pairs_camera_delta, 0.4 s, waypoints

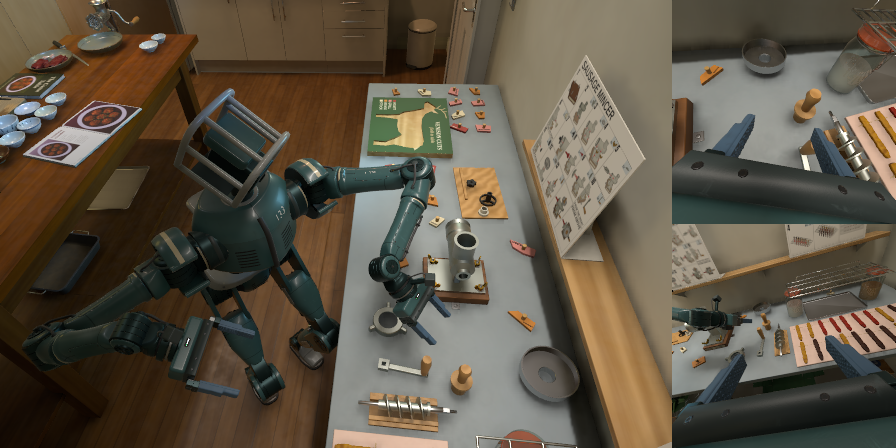R -186 268 831, 93 32 19, -11 73 -68, 110. L 257 258 1075, 67 72 18, -54 64 -54, 78. Base. Camera 1118, -5 -69 -73

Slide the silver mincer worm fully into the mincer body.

R: position x=+0 y=+0 z=+0 | L: position x=-94 y=+120 z=-56 rotation rx=-2.6 ry=-14.4 rz=-17.1 | base forward=+0 left=+0 turn_left=+0.0
